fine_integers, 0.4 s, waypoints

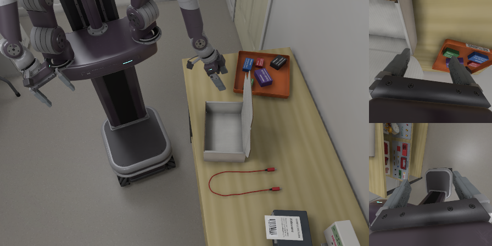R 270 -210 257, 28 32 -91, 12 -95 -30, 94. L 348 420 141, 26 37 -89, -86 51 -4, 88. Base. Camera 1128 -5 1115, -54 17 -83, 36 93 -5
26998,-21011,25689,-27920,-1030,-4246,9400,34791,42014,14144,-13407,23415,2769,8771,0,0,0

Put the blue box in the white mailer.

26949,-21031,25697,-27923,-1027,-4264,9400,25604,54081,12873,-12336,24257,2229,9165,-1,-4,-2
